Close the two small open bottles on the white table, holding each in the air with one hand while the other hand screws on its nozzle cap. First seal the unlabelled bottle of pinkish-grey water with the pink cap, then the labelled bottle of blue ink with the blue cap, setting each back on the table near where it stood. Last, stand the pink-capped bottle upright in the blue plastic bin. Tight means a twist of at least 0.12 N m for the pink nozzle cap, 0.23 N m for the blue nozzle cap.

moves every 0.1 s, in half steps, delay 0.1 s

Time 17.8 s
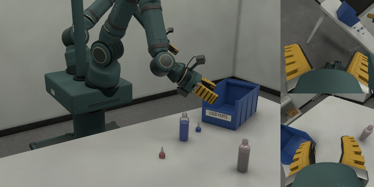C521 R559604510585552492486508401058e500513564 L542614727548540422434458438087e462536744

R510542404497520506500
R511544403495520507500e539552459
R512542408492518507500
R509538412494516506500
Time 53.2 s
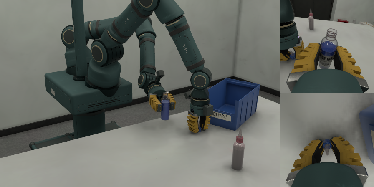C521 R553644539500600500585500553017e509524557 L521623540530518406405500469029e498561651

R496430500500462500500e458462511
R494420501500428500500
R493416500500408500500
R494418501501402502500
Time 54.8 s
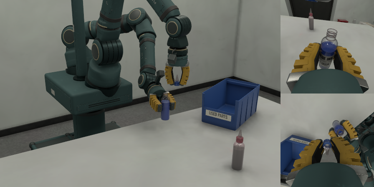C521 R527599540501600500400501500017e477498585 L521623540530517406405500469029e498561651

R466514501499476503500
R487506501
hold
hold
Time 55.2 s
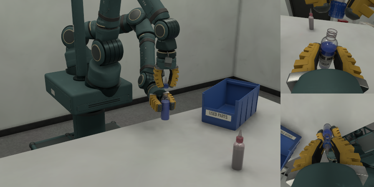C521 R521601540500600500401500484017e476497585 L521623540530517406405500469029e498561651

R500504500
R501514502
R501524502
R500524500
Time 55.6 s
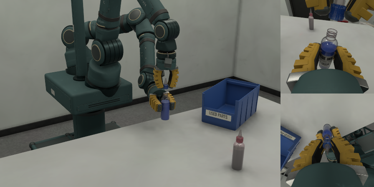C521 R521603540500600500401500484017e477498584 L521623540530517406405500469029e498561651

R500520500
R500518500
R500516500500504500500
R500508500500528500500
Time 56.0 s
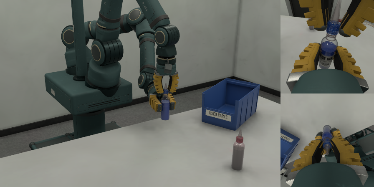C521 R521608540500600500401500484017e479499582 L521623540530518406405500469029e498561651

R498502501499556498500
R498502501499582498500
R500502500500600500500
R500502500501606502500
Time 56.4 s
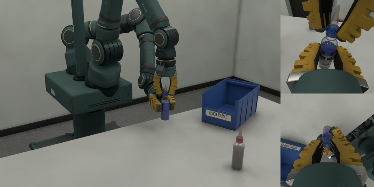C521 R521608540500600500409500541017e480499582 L521623540530517406405500469029e498561651

R500502500500608500500
R498502501500608500500
R498500501500612500500
R498502501500612500500
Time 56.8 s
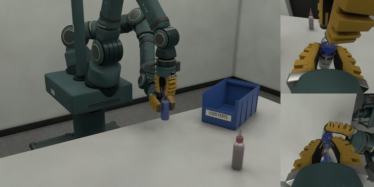C521 R521608540500600500467500594017e480499582 L521623540530517406405500469029e498561651

R498502501500612500500
R498502501502610499500e508500507
R500502500500610500500
R500502500500608500500
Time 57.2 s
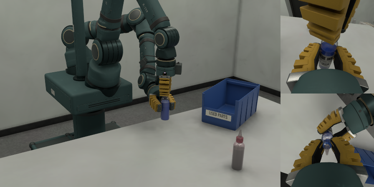C521 R521608540500600500538500592017e481499583 L521623540530517406405500469029e498561651

R498502501499610498500
R498502501499610498500
R499502503500610500500
R500502500500610500500
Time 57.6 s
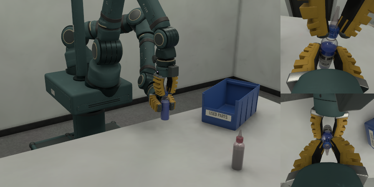C521 R521608540500600500594500534017e482499584 L521623540530517406405500469029e498561651

R500502500500608500500
R500502500500610500500
R499502503500612500500e508500507
R498502501500610500500
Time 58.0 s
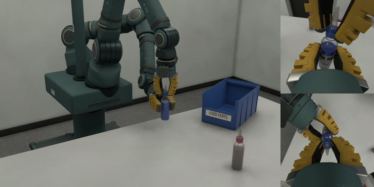C521 R521609540500600500589500454017e483499584 L521623540530517406405500469029e498561651

R500502500502610499500
R500502500502608499500
R500502500500608500500
R501502502500612500500e496500498
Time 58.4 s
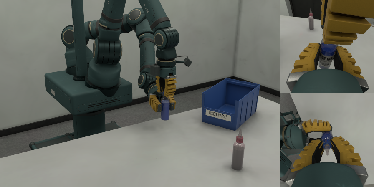C521 R521609540500600500517500401017e484499585 L521623540530517406405500469029e498561651

R500502500500606500500
R500502500500592500500
R500500500500570500500
R500500500500542500500
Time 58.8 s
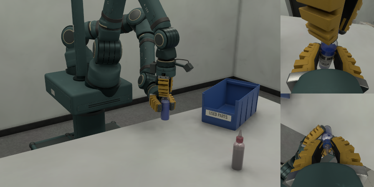C521 R521609540500600500452500412017e484499585 L521623540530517406405500469029e498561651

R500502500
hold
hold
R500500500499500498514
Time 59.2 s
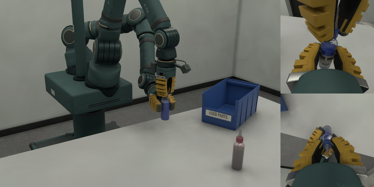C521 R521609540500600500446500416017e484499585 L521623540530517406405500469029e498561651

hold
hold
R500502500
R500502500500494500500
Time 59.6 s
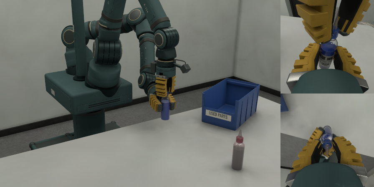C521 R521609540500600500446500416032e484499585 L521623540530517406405500469029e498561651

R500500500500472500500
R500498500500444500500
R500498500500416500500
R500500500500400500500
